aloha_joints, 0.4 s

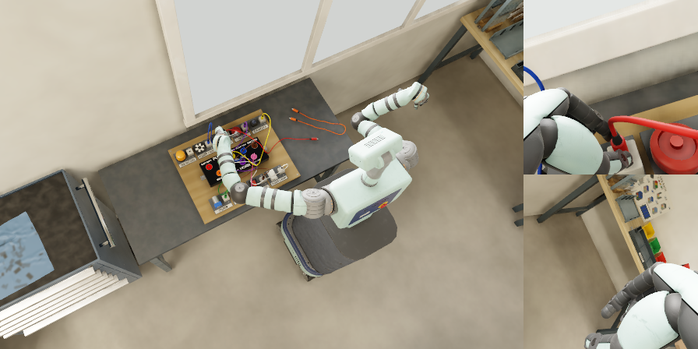R joints 68 5 65 132 -36 -122 8, 269 -519 1059, -25 -4 -97, 17 -99 0, 11, tips 13 23 104, 13 55 105, 5 37 62. L joints 59 68 -63 71 105 -38 42, 629 356 875, 4 -47 -88, -98 -21 7, 0, tips 13 -31 104, 15 -50 107, 6 -38 52. Torso joints 242. Base. Camera -154 722 2694, 26 -22 -94, -47 -88 7
[1.038, 1.178, -1.107, 1.233, 1.825, -0.662, 0.729, 0.01, 0.013, -0.031, 0.104, 0.015, -0.050, 0.107, 0.006, -0.038, 0.052, 1.195, 0.079, 1.138, 2.310, -0.630, -2.125, 0.148, 0.13, 0.013, 0.023, 0.104, 0.013, 0.055, 0.105, 0.005, 0.037, 0.062, 0.242, 0.000, 0.000, 0.000]

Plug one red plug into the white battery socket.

[1.130, 1.173, -1.219, 1.281, 1.597, -0.742, 0.945, 0.00, 0.016, -0.053, 0.094, 0.017, -0.023, 0.094, 0.005, -0.038, 0.052, 1.196, 0.079, 1.136, 2.311, -0.632, -2.127, 0.148, 0.13, 0.013, 0.023, 0.104, 0.013, 0.056, 0.105, 0.005, 0.037, 0.062, 0.242, 0.000, 0.000, 0.000]
